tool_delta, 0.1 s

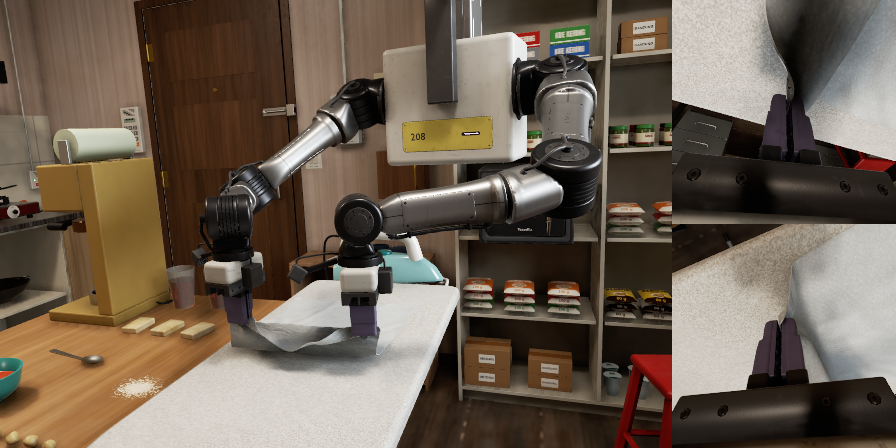R -185 294 839, 0 100 0, 49 0 87, 2. L 26 300 768, 0 100 0, 16 0 99, 2. Base. Camera 1248, -1 17 99, 100 6 0

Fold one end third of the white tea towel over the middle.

R507531495500500475499 L495528496499500525498 B500500500
